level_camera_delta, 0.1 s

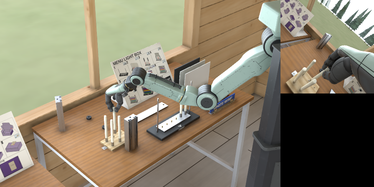R -140 1148 1740, -5 100 4, -85 -7 53, 3, tips 19 43 148, 31 66 150, 8 65 149, -13 50 69. Base. Camera 1344, 0 52 85, 100 1 0

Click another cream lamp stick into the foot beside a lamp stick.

R530490515500500500497t501509497i499494498m500496498r500501499 B500500500
